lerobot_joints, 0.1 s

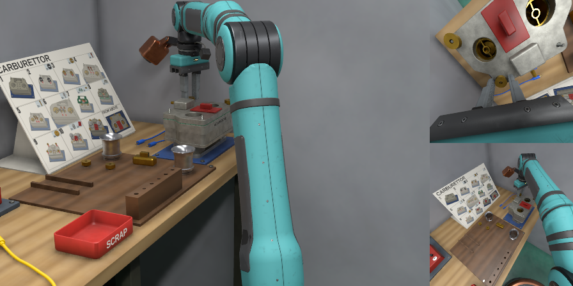R joints 19 16 77 0 86 -31, 781 -250 127, 0 0 -100, -21 98 0, 30. Camera -736 673 539, 80 -53 -30, -55 -83 0
{"j1.pos": 19.2, "j2.pos": 16.1, "j3.pos": 77.2, "j4.pos": 0.1, "j5.pos": 86.4, "j6.pos": -31.1, "grip.pos": 27}

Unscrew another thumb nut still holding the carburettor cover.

{"j1.pos": 19.2, "j2.pos": 16.1, "j3.pos": 77.1, "j4.pos": 0.2, "j5.pos": 86.6, "j6.pos": -42.0, "grip.pos": 0}
